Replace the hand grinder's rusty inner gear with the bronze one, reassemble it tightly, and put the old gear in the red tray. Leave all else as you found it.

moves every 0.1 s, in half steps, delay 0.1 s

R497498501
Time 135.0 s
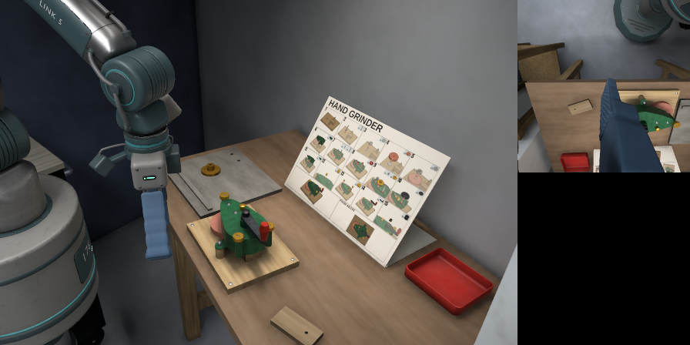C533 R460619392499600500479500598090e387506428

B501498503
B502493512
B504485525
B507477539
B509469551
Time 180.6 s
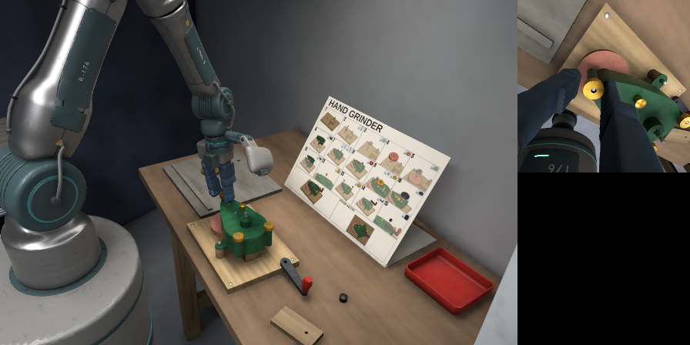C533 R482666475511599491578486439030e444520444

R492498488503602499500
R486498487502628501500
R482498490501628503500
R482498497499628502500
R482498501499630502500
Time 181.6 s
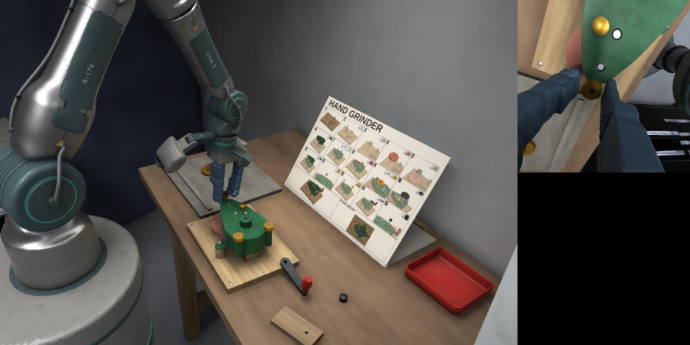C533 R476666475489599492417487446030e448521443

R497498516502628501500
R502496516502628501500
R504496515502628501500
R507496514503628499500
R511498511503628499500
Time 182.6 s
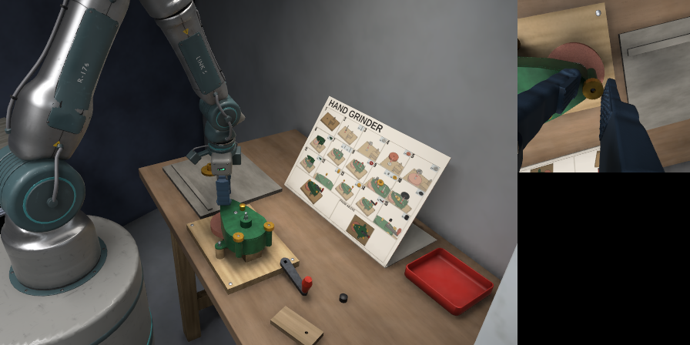C533 R480666481501599514506486599030e446519440

R509496493500594500500
R510498491500592500500
R507498490501592498500
R503498488501592498500
R499498487500592500480
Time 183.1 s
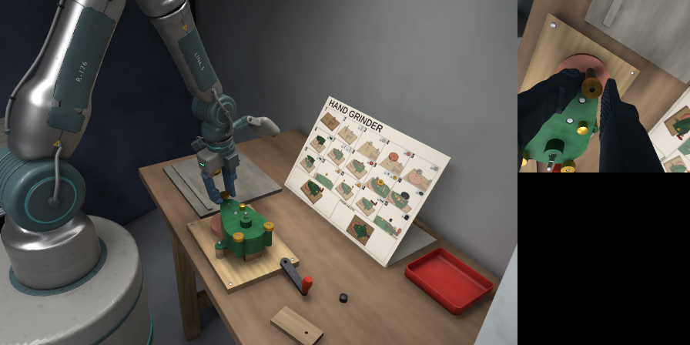C533 R482666480510599509577486562030e444518440

R500498489498568499500
R499498493498532499500
hold
hold
hold
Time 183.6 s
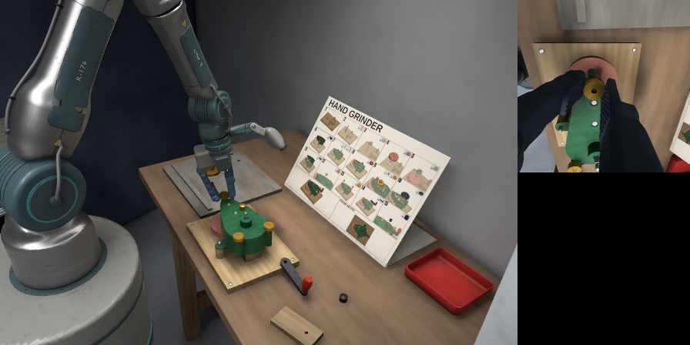C533 R483666478514599503597486522024e443518442

hold
hold
R497498501500466500500
R495498507500430500500
R494498508500410500500
R493498506500408500500
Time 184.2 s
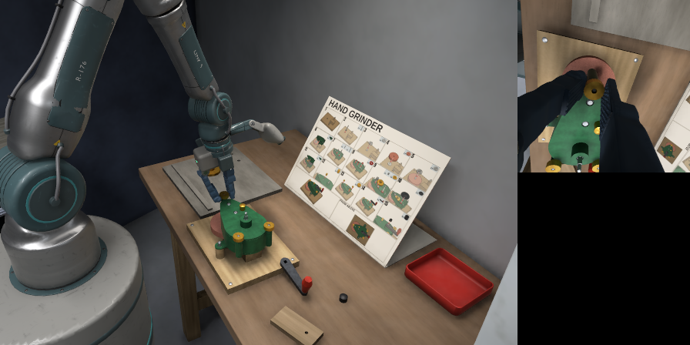C533 R482666479512599507586486550023e443518441

R491498505500410500500
R491498505501410498500
R490498502501406498500
R488498502500402500500
R487498499500394500500
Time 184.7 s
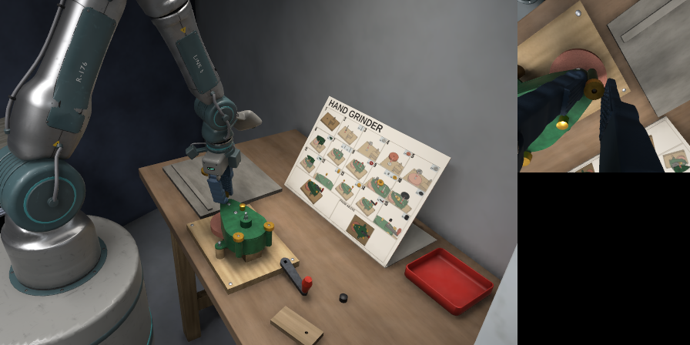C533 R480666481503599514524486596023e445518439

R486498496500384500500
R485498494500376500500
R486498492498374499500
R488498488498372499500
R491498485498372499500
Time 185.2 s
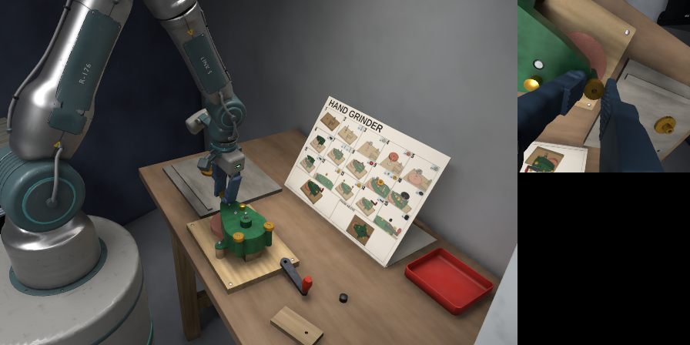C533 R477666480490599510430486570023e448520440

R494498484500370500500
R496498483500372500500
R499498482498372499500
R503498484498372499500
R506498485498372499500
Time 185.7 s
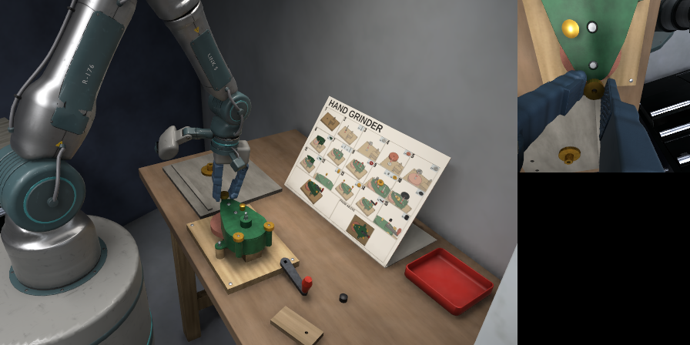C533 R476666477487599496407486466023e448521442

R508498486498372499500
R511498489498372499500
R512498492498372499500
R513498495499372497500
R513498499499372497500
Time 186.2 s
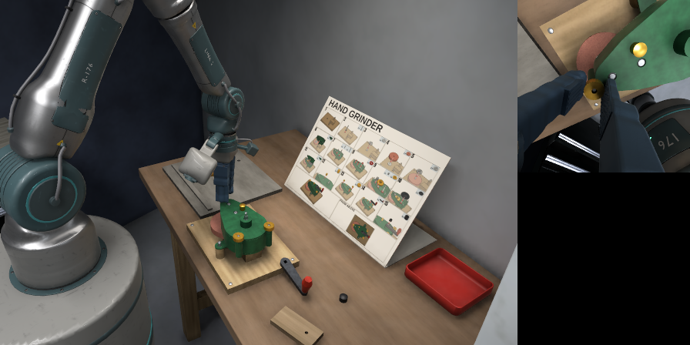C533 R479666474498599486490486401023e446521445

R513498501498372499500
R511498505498372499510
R509498504499402497507
R504498502501452498500
R500498500501488498500
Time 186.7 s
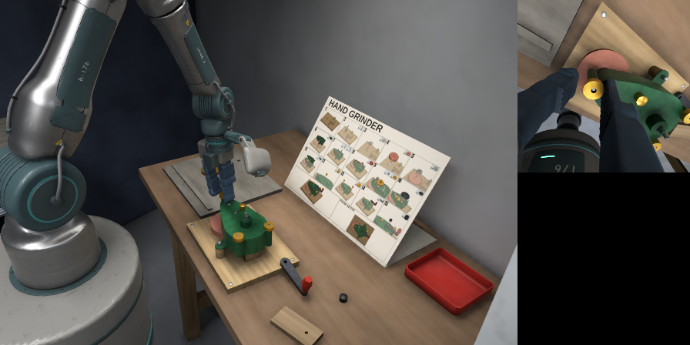C533 R482666475511599491577486438032e444520444

hold
R498498499
R498498499500502500500
hold
hold
R494498493500548500500
